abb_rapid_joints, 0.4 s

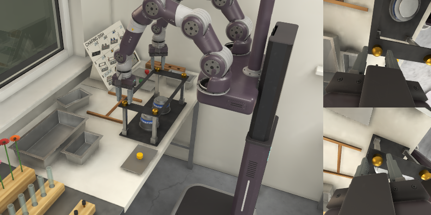R joints 0 35 30 90 -1 25 59, 459 -192 978, 0 0 -100, -85 -52 1, 44. L joints -1 36 27 92 0 25 -88, 458 182 985, 0 0 -100, -100 -2 0, 44. Torso joints 845. Base. Camera -204 1395 1861, 31 -77 -55, -92 -39 4
T_ROB_R: MoveAbsJ [0.3,35.3,30.1,89.5,-0.6,25.1,58.6], vmax, fine, tool0;
T_ROB_R: g_MoveTo 44.2;
T_ROB_L: MoveAbsJ [-0.9,35.7,26.9,92.2,0.0,25.3,-87.9], vmax, fine, tool0;
T_ROB_L: g_MoveTo 44.0;
Set_torso [845.3];
Set_base [0.0,0.0,0.0];

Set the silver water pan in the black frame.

T_ROB_R: MoveAbsJ [0.3,31.9,28.8,91.0,-0.5,28.5,58.5], vmax, fine, tool0;
T_ROB_R: g_MoveTo 38.2;
T_ROB_L: MoveAbsJ [1.2,32.2,23.6,91.7,0.1,32.5,-64.2], vmax, fine, tool0;
T_ROB_L: g_MoveTo 35.8;
Set_base [-0.1,0.0,0.0];
